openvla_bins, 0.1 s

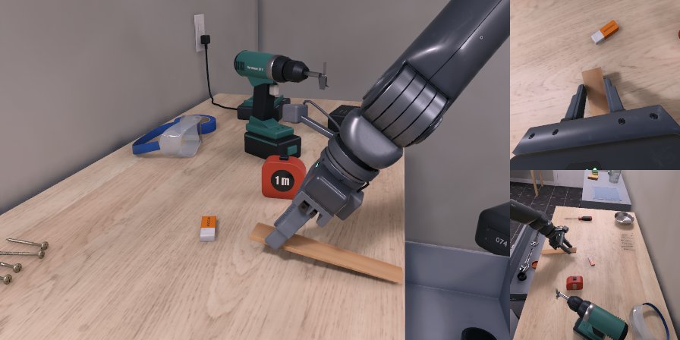R 34 81 589, -57 67 47, 30 -36 88, 35. Camera 1244, -1 -93 -38

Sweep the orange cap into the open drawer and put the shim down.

128 128 128 128 128 128 58
